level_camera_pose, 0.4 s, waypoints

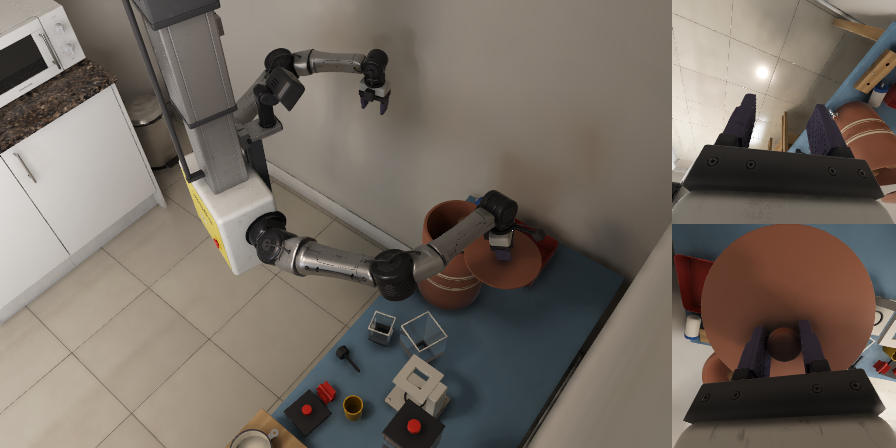R 407 1337 951, 26 96 -9, -32 0 -95, 35. L 69 1327 1567, -1 100 0, 88 1 -48, 61. Base. Camera 2432, -4 78 62, 100 5 0
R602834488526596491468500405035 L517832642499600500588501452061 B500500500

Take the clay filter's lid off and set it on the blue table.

R615843469526596491468500405000
